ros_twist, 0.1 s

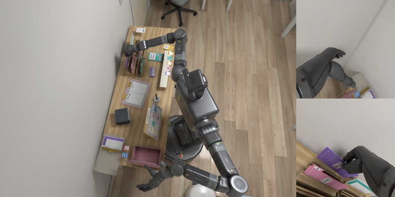R 275 -697 199, 21 -22 -95, 87 -41 28, 0, tips 16 42 124, 23 53 125, 5 53 125, -12 52 122, -28 51 109. L 462 322 467, 62 -53 -58, -64 -77 2, 96, tips 15 12 123, 21 -106 124, 4 -106 125, -13 -107 122, -28 -104 102. Base. Camera 385 420 1705, -8 -40 -91, -94 33 -6

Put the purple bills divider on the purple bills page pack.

right_twist: {linear: {x: 0.001, y: 0.000, z: 0.010}, angular: {x: 0.03, y: 0.03, z: 0.00}}
right_gripper: {position: 0.000}
right_thumb: {thumb_x: 0.000, thumb_y: 0.000, thumb_z: 0.000}
right_index: {index_x: -0.005, index_y: -0.011, index_z: -0.005}
right_middle: {middle_x: 0.000, middle_y: 0.000, middle_z: 0.000}
right_ring: {ring_x: 0.000, ring_y: 0.000, ring_z: 0.000}
right_little: {little_x: 0.000, little_y: 0.000, little_z: 0.000}
left_twist: {linear: {x: 0.000, y: 0.000, z: 0.000}, angular: {x: 0.00, y: 0.00, z: 0.00}}
left_gripper: {position: 0.096}
left_thumb: {thumb_x: 0.000, thumb_y: 0.000, thumb_z: 0.000}
left_index: {index_x: 0.000, index_y: 0.000, index_z: 0.000}
left_middle: {middle_x: 0.000, middle_y: 0.000, middle_z: 0.000}
left_ring: {ring_x: 0.000, ring_y: 0.000, ring_z: 0.000}
left_little: {little_x: 0.000, little_y: 0.000, little_z: 0.000}
cmd_vel: {linear: {x: 0.000, y: 0.000}, angular: {z: 0.00}}
